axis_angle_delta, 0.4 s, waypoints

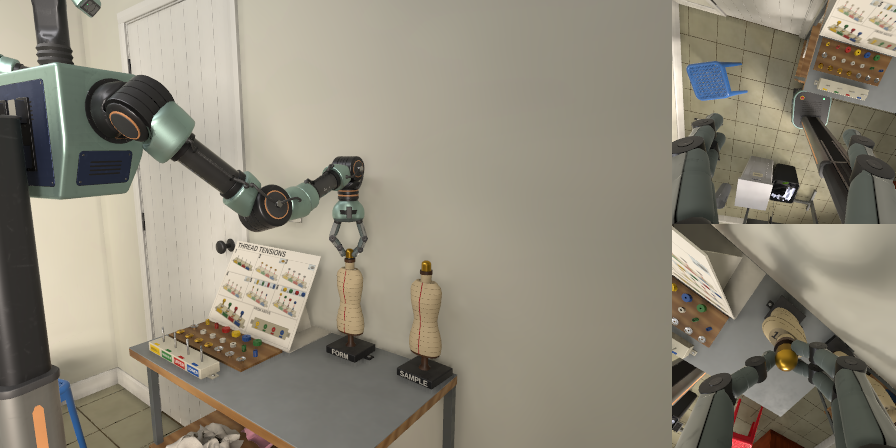R 590 -403 305, 0 0 -100, 52 -85 0, 14, tips 0 -16 145, 12 16 146, -12 15 146. L 315 325 548, 0 0 -100, 0 -100 0, 126, tips 0 75 145, 12 -74 147, -12 -74 147. Base. Camera -498 -995 591, 85 50 -16, 50 -87 -2

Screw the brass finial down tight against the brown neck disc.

right position: -0.1 0.0 0.0; rotation: -0.01 0.02 1.00 2.3; gripper: 1.7; thumb: 0.0 -0.2 0.0; index: 0.0 0.2 0.0; middle: 0.0 0.2 0.0
left position: -0.1 0.1 0.0; rotation: -0.28 -0.96 -0.01 0.1
base: 0.0 0.0 0.0
